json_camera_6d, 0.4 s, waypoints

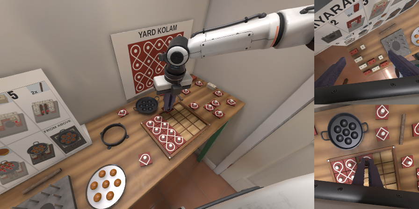R 49 8 538, -4 60 80, 95 -21 21, 10. L -470 151 148, 0 71 71, 96 -19 19, 128. Base. Head -16 45. Camera 449, 0 -71 -71
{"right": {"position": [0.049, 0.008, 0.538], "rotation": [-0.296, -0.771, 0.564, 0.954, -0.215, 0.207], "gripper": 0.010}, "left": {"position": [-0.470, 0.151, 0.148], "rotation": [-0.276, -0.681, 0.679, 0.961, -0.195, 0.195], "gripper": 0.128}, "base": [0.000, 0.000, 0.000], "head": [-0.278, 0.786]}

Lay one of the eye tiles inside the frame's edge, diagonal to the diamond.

{"right": {"position": [0.041, 0.026, 0.540], "rotation": [-0.297, -0.769, 0.566, 0.954, -0.213, 0.212], "gripper": 0.000}, "left": {"position": [-0.470, 0.151, 0.148], "rotation": [-0.276, -0.681, 0.679, 0.961, -0.195, 0.195], "gripper": 0.128}, "base": [0.000, 0.000, 0.000], "head": [-0.277, 0.786]}
